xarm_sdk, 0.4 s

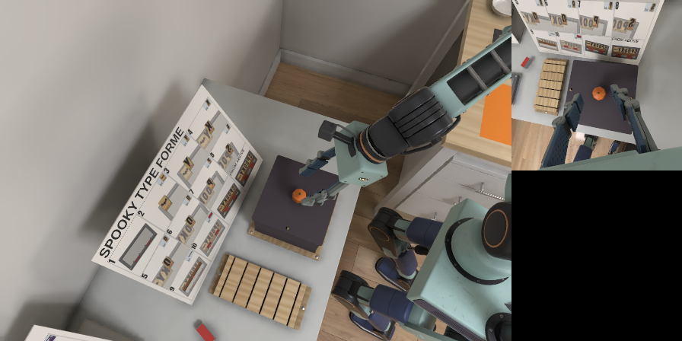R 412 125 205, 36 28 -89, 59 -81 -2, 56. Base. Camera 343 408 892, 24 -32 -91, -82 -58 -1
arm.set_servo_cartesian([411.9, 125.2, 205.2, -178.8, -27.0, 35.5])
arm.set_gripper_position(347)
base.move(0.0, 0.0, 0.0)

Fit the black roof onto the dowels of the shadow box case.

arm.set_servo_cartesian([401.5, 117.9, 269.8, -178.8, -26.8, 35.5])
base.move(-0.2, 0.0, 0.0)
